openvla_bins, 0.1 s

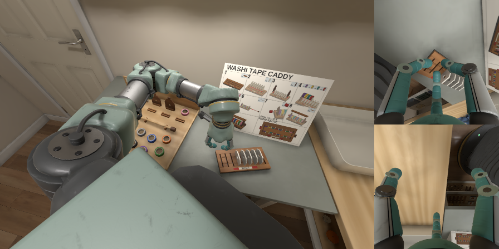R 536 413 235, 0 62 78, -75 -52 41, 142, tips 0 -82 147, 71 41 147, -71 41 147. L 130 78 579, 13 58 80, 28 -80 53, 22, tips 0 19 147, 17 -9 146, -16 -9 146. Base. Head 42 52. Camera 593, 0 -62 -78

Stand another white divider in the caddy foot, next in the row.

128 128 128 128 128 128 255 128 128 128 128 128 128 128 128 128 111 122 132 127 123 122 39 128 128 128 128 128 128 128 128 128 128 128 128 128 128
